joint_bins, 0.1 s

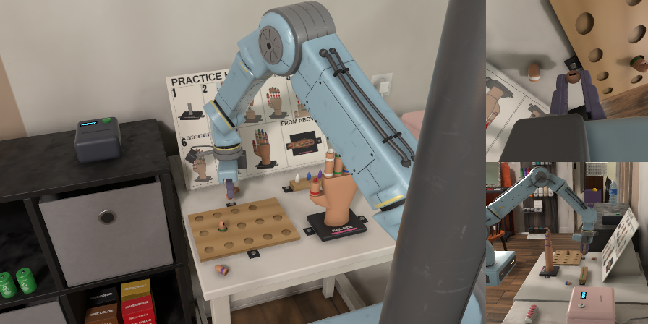R joints -19 48 -3 90 -10 56 105, 584 171 43, -10 0 -99, -96 27 10, 17. Torso joints 472. Base. Camera -216 359 608, 83 -23 -51, -28 -96 -3

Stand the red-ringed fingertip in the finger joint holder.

113 134 113 125 109 148 137 28 128 128 128 128
